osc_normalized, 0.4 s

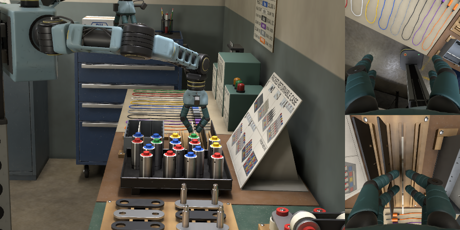R 523 -317 79, 0 1 -100, -91 42 0, 11, tips 19 -13 131, 19 14 131, -19 14 131, -19 -14 131. L 464 173 337, 0 0 -100, 0 -100 0, 112, tips 19 66 131, 19 -66 131, -19 -66 131, -19 66 131. Base. Camera -364 -1911 603, 43 86 -26, 90 -44 3

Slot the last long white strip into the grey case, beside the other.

[0.000, 0.005, -0.047, 0.000, 0.000, 0.000, 1.00, 0.000, 0.033, 0.000, 0.000, -0.032, 0.000, 0.000, -0.032, 0.000, 0.000, 0.032, 0.000, 0.002, 0.000, -0.001, 0.000, 0.000, 0.000, -1.00, 0.000, 0.000, 0.000, 0.000, 0.000, 0.000, 0.000, 0.000, 0.000, 0.000, 0.000, 0.000, 0.000, 0.000, 0.000]
